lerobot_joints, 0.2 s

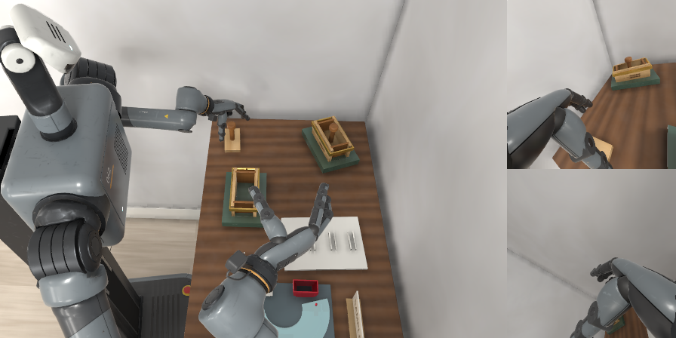R joints 7 44 24 120 -76 59 -118, 467 -194 1443, 5 100 3, 99 -5 -10, 96, tips 17 -13 122, 29 106 123, 6 107 125, -18 107 121. L joints -35 32 -3 132 -5 -59 69, 399 386 997, 23 -12 -97, -73 -68 -10, 96, tips 17 13 122, 29 -106 123, 6 -107 125, -13 -40 67. Torso joints 825. Camera 364 -571 2024, 7 60 -80, 99 -11 0
{"right_j1.pos": 7.1, "right_j2.pos": 44.4, "right_j3.pos": 24.3, "right_j4.pos": 119.6, "right_j5.pos": -75.9, "right_j6.pos": 58.6, "right_j7.pos": -117.8, "right_grip.pos": 100, "right_thumb_x.pos": 16.8, "right_thumb_y.pos": -12.7, "right_thumb_z.pos": 121.9, "right_index_x.pos": 29.1, "right_index_y.pos": 106.0, "right_index_z.pos": 123.5, "right_middle_x.pos": 5.6, "right_middle_y.pos": 107.0, "right_middle_z.pos": 124.6, "right_ring_x.pos": -18.0, "right_ring_y.pos": 106.8, "right_ring_z.pos": 121.1, "left_j1.pos": -35.3, "left_j2.pos": 31.5, "left_j3.pos": -3.2, "left_j4.pos": 131.8, "left_j5.pos": -5.0, "left_j6.pos": -58.5, "left_j7.pos": 68.8, "left_grip.pos": 100, "left_thumb_x.pos": 16.7, "left_thumb_y.pos": 12.9, "left_thumb_z.pos": 121.9, "left_index_x.pos": 29.1, "left_index_y.pos": -106.1, "left_index_z.pos": 123.5, "left_middle_x.pos": 5.6, "left_middle_y.pos": -106.9, "left_middle_z.pos": 125.1, "left_ring_x.pos": -13.1, "left_ring_y.pos": -40.4, "left_ring_z.pos": 66.7, "t1.pos": 824.6}

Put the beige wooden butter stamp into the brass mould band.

{"right_j1.pos": 7.1, "right_j2.pos": 44.4, "right_j3.pos": 24.3, "right_j4.pos": 119.5, "right_j5.pos": -75.9, "right_j6.pos": 58.6, "right_j7.pos": -117.8, "right_grip.pos": 100, "right_thumb_x.pos": 16.8, "right_thumb_y.pos": -12.7, "right_thumb_z.pos": 121.9, "right_index_x.pos": 29.1, "right_index_y.pos": 105.9, "right_index_z.pos": 123.5, "right_middle_x.pos": 5.6, "right_middle_y.pos": 107.0, "right_middle_z.pos": 124.6, "right_ring_x.pos": -18.0, "right_ring_y.pos": 106.8, "right_ring_z.pos": 121.1, "left_j1.pos": -34.0, "left_j2.pos": 28.0, "left_j3.pos": -0.6, "left_j4.pos": 127.1, "left_j5.pos": -9.9, "left_j6.pos": -60.0, "left_j7.pos": 74.3, "left_grip.pos": 100, "left_thumb_x.pos": 16.8, "left_thumb_y.pos": 12.9, "left_thumb_z.pos": 122.1, "left_index_x.pos": 28.7, "left_index_y.pos": -105.7, "left_index_z.pos": 123.6, "left_middle_x.pos": 5.6, "left_middle_y.pos": -107.1, "left_middle_z.pos": 125.1, "left_ring_x.pos": -13.2, "left_ring_y.pos": -40.4, "left_ring_z.pos": 66.3, "t1.pos": 824.6}
